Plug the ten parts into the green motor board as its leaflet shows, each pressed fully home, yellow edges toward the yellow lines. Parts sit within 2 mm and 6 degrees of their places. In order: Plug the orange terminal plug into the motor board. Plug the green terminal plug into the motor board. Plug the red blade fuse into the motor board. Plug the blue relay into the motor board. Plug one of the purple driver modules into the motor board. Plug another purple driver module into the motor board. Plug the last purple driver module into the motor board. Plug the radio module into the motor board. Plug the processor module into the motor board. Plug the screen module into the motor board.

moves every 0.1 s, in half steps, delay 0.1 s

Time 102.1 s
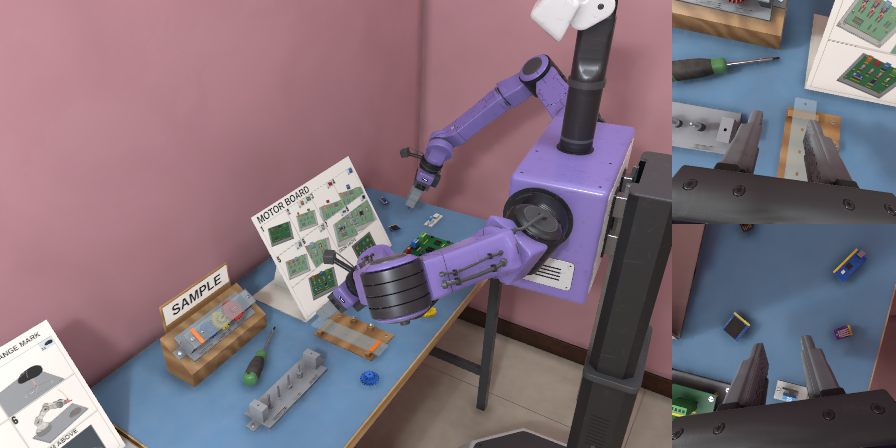C530 R551725670461592509519498598037e634620647 L487712522448577537557500582045e517629429

R499520600497478492500
R498528580497482494500
R499532552498486496500
R499534528
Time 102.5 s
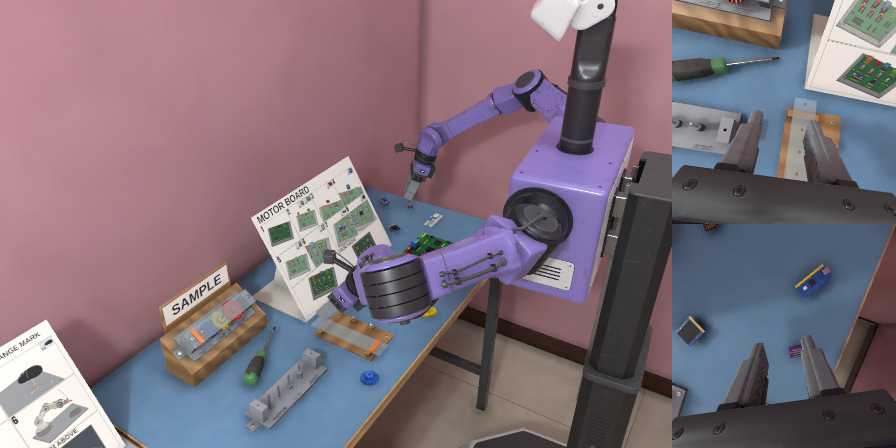C530 R550728686465594503508500600037e631630648 L487712522448577537557500582045e517629429

R501526510
hold
hold
hold
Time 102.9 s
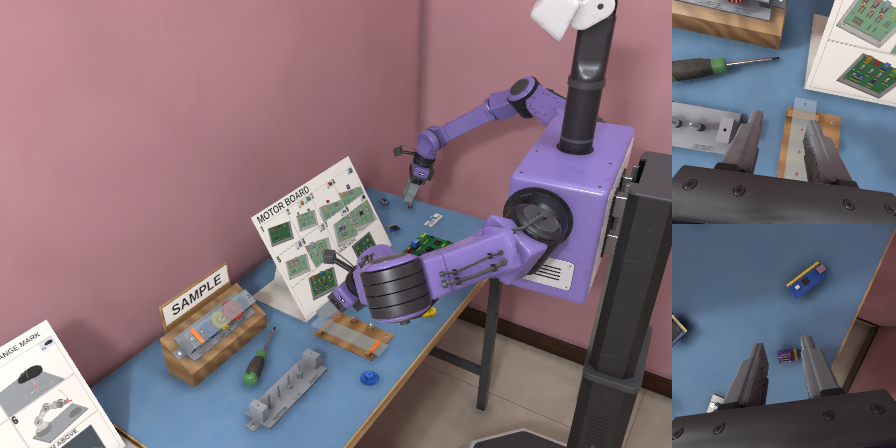C530 R551732688466594502506500600037e627635647 L487712522448577537557500582045e517629429

hold
R500514500500500500497
R500526500
R500530500500500500497
R500526500
